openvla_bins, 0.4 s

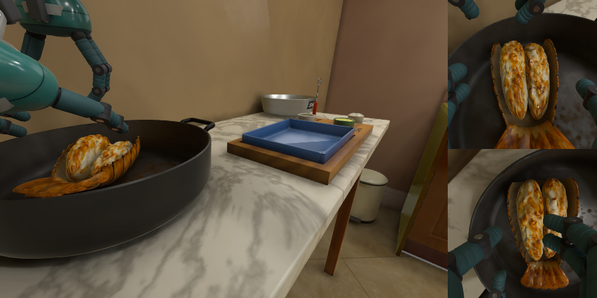R -256 -95 335, -7 90 43, 98 -2 20, 42, tips 0 -30 146, 12 29 147, -12 29 147. L -214 -34 271, -15 22 96, 99 3 15, 112, tips 0 65 146, 12 -64 146, -12 -64 146. Base. Head -46 20. Camera 1073, 0 -94 -34

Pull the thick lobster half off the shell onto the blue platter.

128 128 128 128 128 128 85 128 128 128 128 128 128 128 128 128 128 141 148 128 124 127 228 128 128 128 128 128 128 128 128 128 128 128 128 128 128
